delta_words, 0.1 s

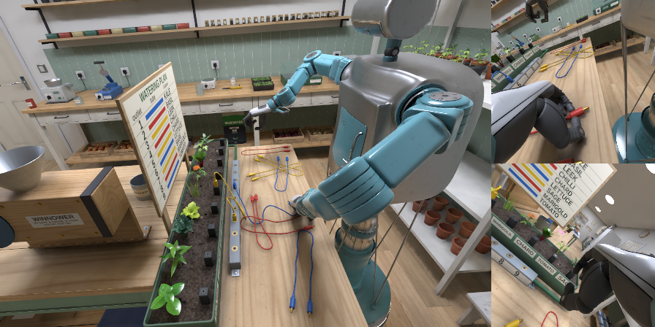R -2 477 1050, -36 93 -1, -93 -36 -3, 12, tips 17 28 106, 18 66 108, 6 44 74. L 182 655 638, 29 95 15, 48 0 -88, 3, tips 18 -33 107, 18 -59 108, 6 -43 74. Base. Camera 652, -4 54 84, 100 7 0

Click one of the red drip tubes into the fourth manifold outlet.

R right 0 open 1t500499501i500500500m500500500 L down 1 close 3t501488493i502512492m500500497 B500500500
